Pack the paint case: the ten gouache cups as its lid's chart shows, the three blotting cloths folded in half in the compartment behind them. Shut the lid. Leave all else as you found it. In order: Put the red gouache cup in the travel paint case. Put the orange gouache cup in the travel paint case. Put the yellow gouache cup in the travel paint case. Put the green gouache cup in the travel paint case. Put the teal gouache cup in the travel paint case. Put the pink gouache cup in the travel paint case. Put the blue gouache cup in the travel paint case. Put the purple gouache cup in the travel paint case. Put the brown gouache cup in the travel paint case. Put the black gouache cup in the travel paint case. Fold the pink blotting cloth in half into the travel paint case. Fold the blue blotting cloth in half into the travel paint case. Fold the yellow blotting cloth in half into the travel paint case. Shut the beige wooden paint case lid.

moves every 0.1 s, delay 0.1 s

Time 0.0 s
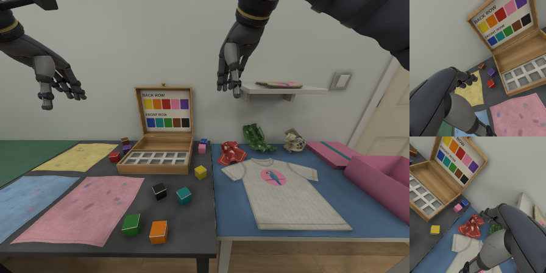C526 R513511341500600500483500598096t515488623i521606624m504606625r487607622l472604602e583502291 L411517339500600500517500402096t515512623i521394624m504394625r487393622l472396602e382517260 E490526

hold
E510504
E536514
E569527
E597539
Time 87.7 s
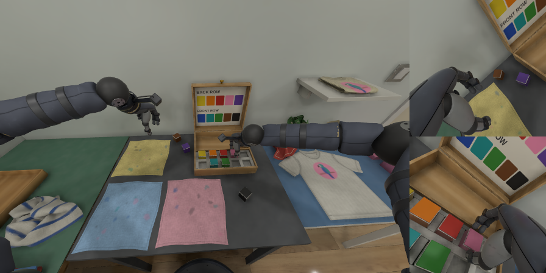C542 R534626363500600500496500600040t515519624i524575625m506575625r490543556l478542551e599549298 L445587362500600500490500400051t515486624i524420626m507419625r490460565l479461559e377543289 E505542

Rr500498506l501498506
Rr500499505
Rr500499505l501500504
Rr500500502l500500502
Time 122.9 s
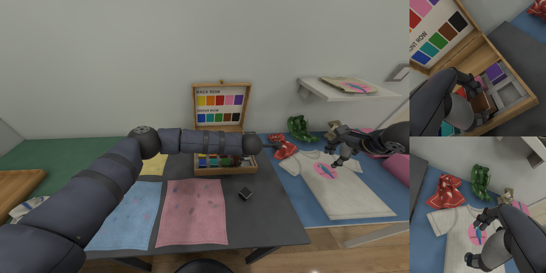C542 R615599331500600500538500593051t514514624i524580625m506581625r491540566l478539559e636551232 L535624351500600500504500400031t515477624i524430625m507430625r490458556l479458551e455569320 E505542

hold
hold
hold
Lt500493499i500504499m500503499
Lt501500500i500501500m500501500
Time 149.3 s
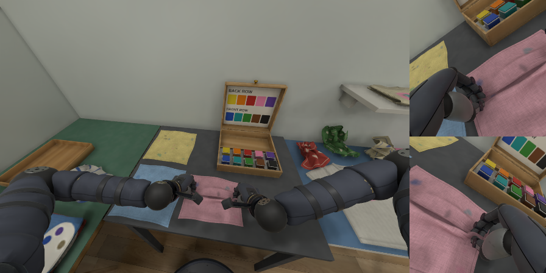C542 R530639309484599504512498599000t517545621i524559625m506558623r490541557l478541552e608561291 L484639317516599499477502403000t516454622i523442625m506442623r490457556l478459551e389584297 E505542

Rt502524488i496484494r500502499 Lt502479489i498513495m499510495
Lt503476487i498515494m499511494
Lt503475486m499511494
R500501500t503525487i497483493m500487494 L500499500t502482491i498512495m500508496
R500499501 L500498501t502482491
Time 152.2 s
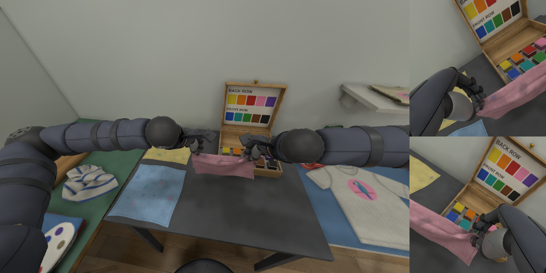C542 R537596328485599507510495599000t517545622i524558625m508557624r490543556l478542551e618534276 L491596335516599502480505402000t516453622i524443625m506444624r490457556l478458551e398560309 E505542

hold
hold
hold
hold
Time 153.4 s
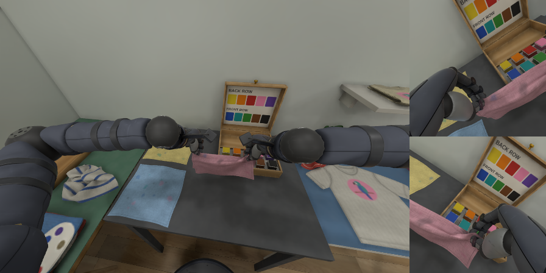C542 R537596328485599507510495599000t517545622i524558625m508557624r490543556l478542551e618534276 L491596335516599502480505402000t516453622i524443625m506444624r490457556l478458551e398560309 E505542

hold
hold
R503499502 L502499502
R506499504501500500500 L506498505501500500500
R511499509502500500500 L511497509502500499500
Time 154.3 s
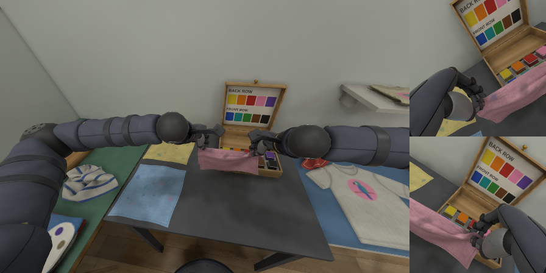C542 R546595335485598512510489599000t517545622i524558625m508557624r490543556l478542551e624537269 L500594342518598507480510403000t516453622i524443625m506444624r490457556l478458551e407560314 E505542

R528498524505500500500 L528492524506500499500
R528498524506500500500e508504486 L528492524506500499500t501488495i498509497m500506498
R528497524506500499500t502526486e507504488 L527493524506500499500t501485493i497511496m499507497
R527497524506500499500e506505490 L527493524506500499500t502482491i497513495m499509496
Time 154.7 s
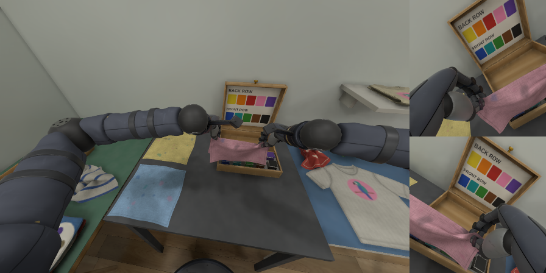C542 R558594346486597520510482598000t517545622i524558625m508557624r490543556l478542551e627539263 L512590353519597514480518404000t517453622i524443625m506444624r490457556l478458551e418559319 E505542

R526499525505500500500 L525493525506500499500t502478489i497514494m499510495
R523499527506500499500 L522495527506500498500t503475486i497516493m500512494e522496505
R519500528506500499500m497486493 L519497529506500498500t503474486i496517493
R514501529506500499500 L514498530506500498500
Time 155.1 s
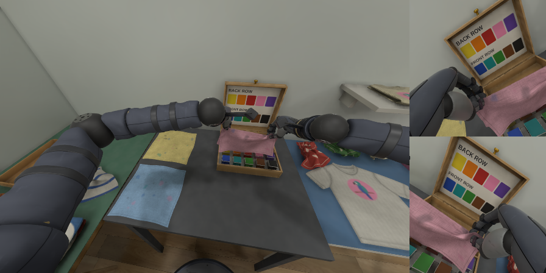C542 R567593356487596526509475596000t517545622i524558625m508557624r490543556l478542551e628541262 L521588363520596521480525405000t516453622i525443625m506445623r490457556l478458551e426558321 E505542

R511502531507501500500 L510500530506500498500m499512494
R509503531507501500500 L507501531507500499500t503475485i495517492
R509503530506500499500 L506502531507500499500m498513493
R509502530506500499500 L506502531506499498500i496517492e511502501
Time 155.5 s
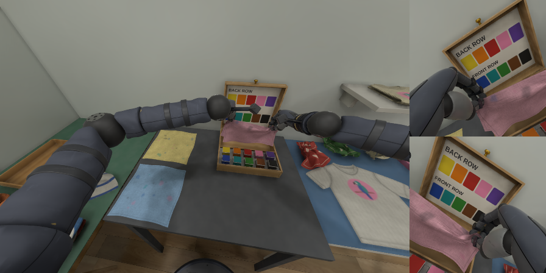C542 R573594371488592536509465593000t515546621i524557625m504556624r490543556l478542551e626544268 L528587378522593531480535408000t516451621i524443626m507445624r490457556l478458551e434560322 E505542

R508503530507500499500 L507502531506499498500
R507504529506500500500 L506502530506500499500i497518492
R507506527506501500500 L505505527506500499500t504476486
R506507524505501499500e492508513 L503506524505500499500
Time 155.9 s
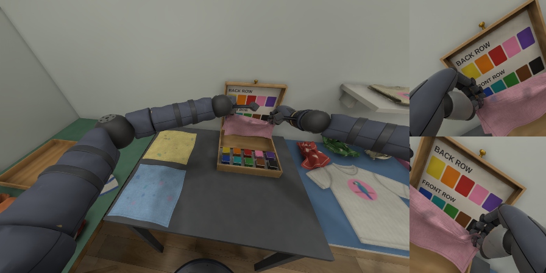C542 R577596384488589544509457590000t515546621i524557625m504556624r490543556l478542551e622547275 L531588391523589538481543412000t516451621i524443625m504445623r490457556l478458551e440561322 E505542

R504509521504500499500e491508514 L502508521505500499500
R503509519504500500500e492510512 L501508519504500499500
R503510518504500500500 L501509517503500499500
R503510516504500500500 L501509516503499499500
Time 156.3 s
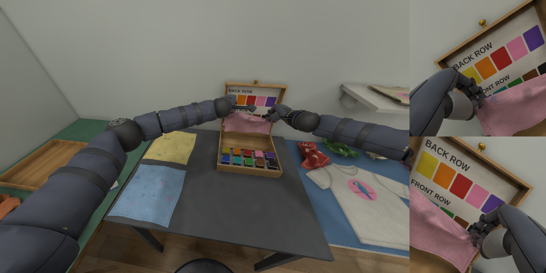C542 R579599392489587549508452587000t515546621i524557625m504556624r490543556l478542551e619550279 L533591399525587543482548414000t515451621i524443625m504445623r490457556l478458551e443563322 E505542

R503510515503501499500 L501508515503499499500
R503508513502501499500 L500507512503500499500
R502506510502500500500 L500505510
R501504506502500500500e498513502 L499504507502500499500
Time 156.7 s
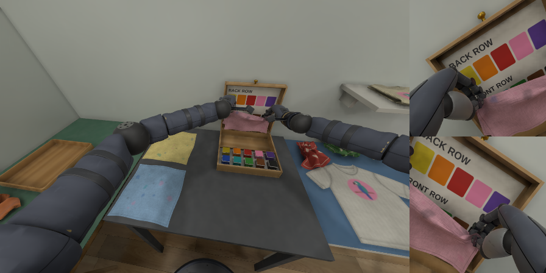C542 R580604400489585552508448585000t515546621i524557625m504556624r490543556l478542551e616556283 L534595406526584547482552416000t515451621i524443625m504445623r490457556l478458551e448566321 E505542

R501502503e499511501 L499502504e501499500
R501501502
hold
R500500499
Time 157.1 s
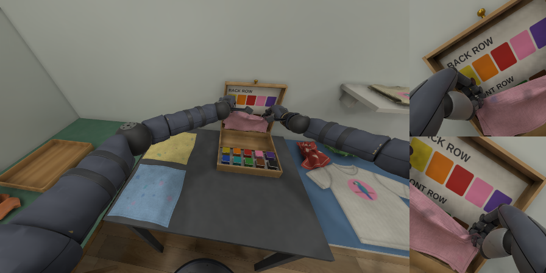C542 R580605401489584553508447584000t515546621i524557625m504556624r490543556l478542551e615559283 L534596408526584548483553417000t515451621i524443625m504445623r490457556l478458551e448566321 E505542

hold
hold
L499500500
hold
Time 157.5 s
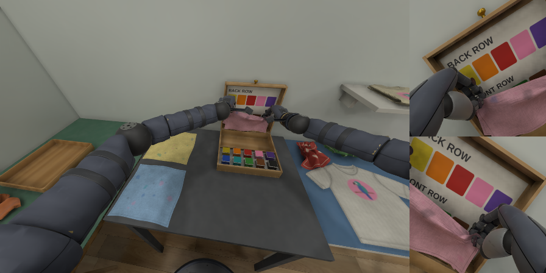C542 R580605401489584553508447584000t515546621i524557625m504556624r490543556l478542551e615559284 L534596408526584548483553417000t515451621i524443625m504445623r490457556l478458551e448566321 E505542

hold
hold
R501501500 L499501500
R501503499 L500503499
R501506499e501509498 L501506498
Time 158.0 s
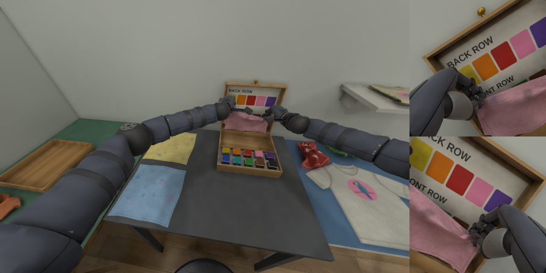C542 R580605401489584554508447584000t515546621i524556625m504556624r490543556l478542551e616559283 L534597408526584548483553417000t515451621i524443625m504445623r490457556l478458551e448567321 E505542

R503509498e502512496 L501508497499500501500
R504511497499500500500e501512498 L502510496
R503512497e501510497 L502511496
R503513498499500500500e500511498 L502513496499499500500
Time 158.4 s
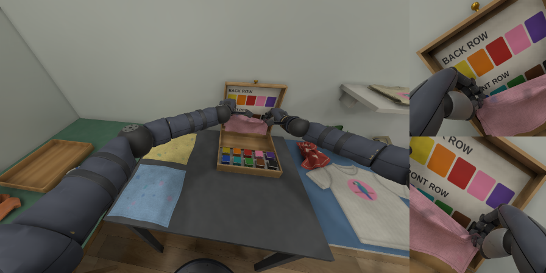C542 R581609400489584553508448585000t515546621i524556625m504556624r490543556l478542551e616563283 L535600406526584547482552417000t515451621i524444625m504445623r490457556l478458551e449568321 E505542

R503513499499500500500e499509500 L501512497
R502514499498500500500e498509501 L500512498498500500500
R501513499498501500500e498509500 L500512499498500500500
R500512498497501500500e498508500 L499512500497500500500
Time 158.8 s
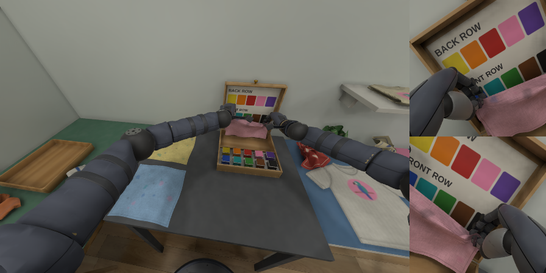C542 R582615400489585551508450586000t515546621i524556625m504556624r490543556l478542551e616567282 L535606405525585545483550415000t515451621i524444625m504445623r490457556l478458551e450571320 E505542

R500512497497500500500e499505500 L499512500497500501500
R500510496497500500500e500503499 L499512499497500501500
R500509495496500500500e500497501 L499513497496500501500
R500508494495500500500e501496499 L499513497496500501500
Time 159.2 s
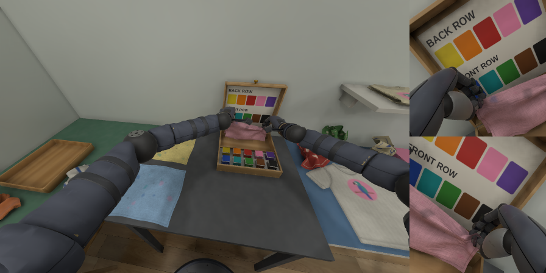C542 R581620398489588547509454588000t515546621i524556625m504556624r490543556l478542551e615570282 L535611405524588542482546413000t515451621i524444625m504445623r490457556l478458551e451572320 E505542

R499507493496500501500e501497500 L499512496496500501500
R499507493495500501500 L499511495495500501500
R499506493495500500500 L499511494495500501500
R498505493495500500500 L498510492495500501500
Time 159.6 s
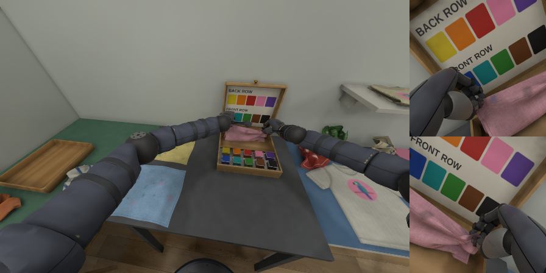C542 R581624395488591540509461592000t515546621i524556625m504556624r490543556l478542551e615567282 L535618402523591535482539410000t515451621i524444625m504445623r490457556l478458551e452574319 E505542

R498505492495500500500 L498509491495500501500t503482491i497514494m501510496
R499505492494500501500 L498508491494500501500t502490496i498510497m502506498r499499499
R499505492494500501500 L499508490494500501500t501493497i499508497m502504498
R499504493495500500500 L499508490495500501500
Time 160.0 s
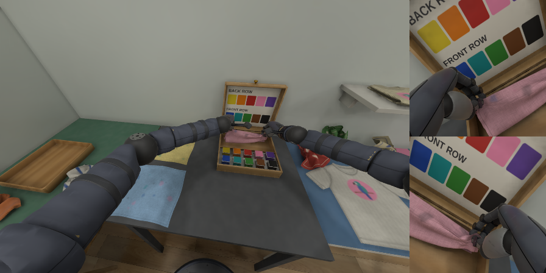C542 R581626392487593533509468594000t515546621i524556625m504556624r490543556l478542551e616565282 L534621399522594528481532407000t516451621i524443626m506445624r490457555l478458551e451575319 E505542

R498505492494500500500 L498509490495500501500i498509497m500505498
R498505492494500501500 L498509491494500501500r500500501
R498505492494500501500 L498508491494500501500
R499505492494500500500 L499508491494500501500
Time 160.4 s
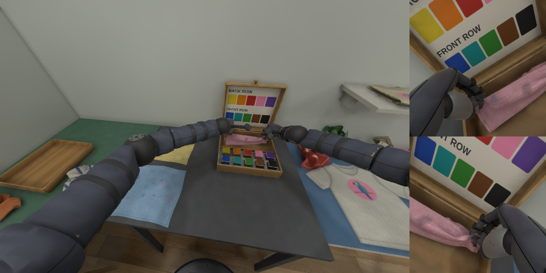C542 R580628388486596525510476597000t515546621i524556625m503556624r490543556l478542551e616562283 L534625394520596520481524405000t516451621i525444626m506445624r489456556l478458551e450576319 E505542

R498504492494500500500 L499508490494501501500
R498505491494500501500 L499508490494500501500
R498505491494500501500 L498508490495500501500
R499505491494500500500 L499508490495500501500
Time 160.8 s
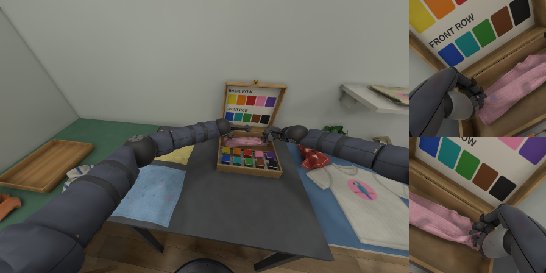C542 R579631384486598516510486598000t515546621i524556625m503556624r490543556l478542551e616560283 L533629389519598511480515403000t516451621i525444626m506445624r490456556l478458551e450577319 E505542

R498506491495500500500 L498508491494500502500
R498505491495500501500 L499507491494500501500
R499504492495500501500 L499506492495500501500e499499500
R499502495 L499504494e499498501
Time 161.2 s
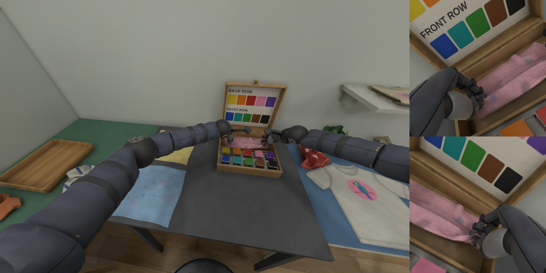C542 R579633380485598508510493599000t515546621i524556625m503556624r490543556l478542551e616559283 L532633385517599503480507402000t516451621i525444626m506445624r490456556l478458551e449577319 E505542

R499502497498500500500 L499502497
L499501499499500500500
hold
hold
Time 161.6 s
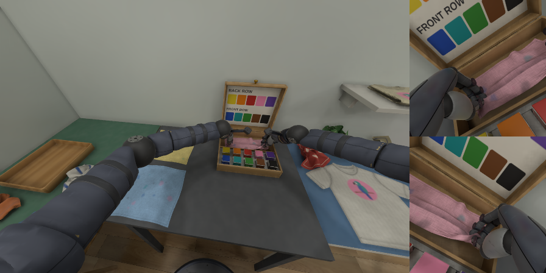C542 R579633379485599507510495599000t515546621i524556625m503556624r490543556l478542551e616559283 L532633384516599502480505402000t516451621i525444626m506445624r490456556l478458551e449577319 E505542

L500499499
R500499499 L500498499
R499498498 L499496498
R499498497 L499495497
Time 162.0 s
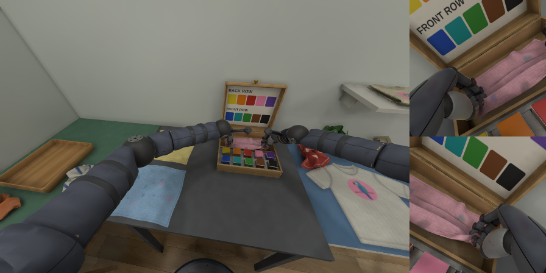C542 R578633379485599507510495599000t515546621i524556625m503556624r490543556l478542551e616559283 L532633384516599502480505402000t516451621i525444626m506445624r490456556l478458551e449577319 E505542

R499498497 L498494497
R499498497 L498494497
R499497497 L498494496
R499497497 L499494496
